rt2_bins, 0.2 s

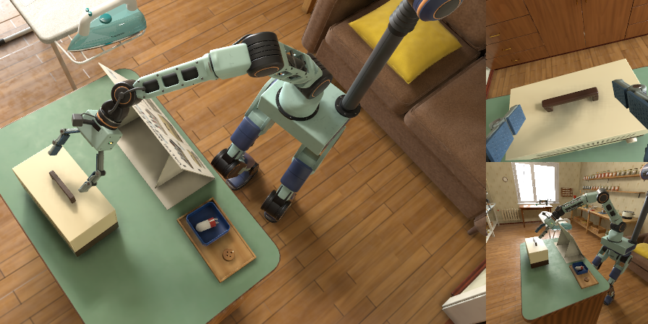R 727 -300 239, 74 -10 -67, -14 -99 0, 127. Camera 986 271 1511, -43 -17 -89, -63 76 16

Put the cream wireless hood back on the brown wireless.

0 111 131 152 128 128 128 19
